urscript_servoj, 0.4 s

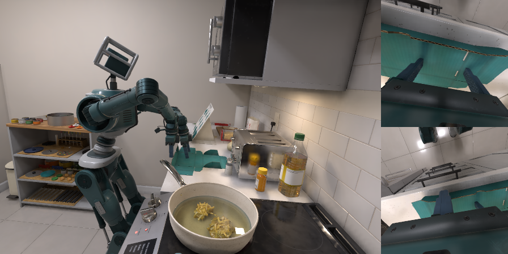R joints 117 21 -125 115 -76 58 -98, 379 -71 51, 2 0 -100, 0 100 0, 0. L joints 74 29 -83 106 -118 89 -103, 461 74 15, 25 0 -97, -1 100 0, 99. Torso joints 425. Base. Camera 537 -1083 470, -6 97 -24, 100 7 6
servoj([2.0503, 0.3637, -2.1816, 2.0035, -1.3200, 1.0188, -1.7025]) # right
rq_move(255) # right
servoj([1.2835, 0.5024, -1.4556, 1.8574, -2.0679, 1.5571, -1.8045]) # left
rq_move(24) # left
set_torso([0.425])
set_base([0.000, 0.000, 0.0000])

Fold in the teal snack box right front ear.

servoj([2.0711, 0.3618, -2.1834, 2.0477, -1.3467, 1.0056, -1.6520]) # right
servoj([1.2733, 0.5028, -1.4650, 1.8471, -2.0736, 1.5434, -1.8184]) # left
set_base([0.000, 0.000, -0.0001])
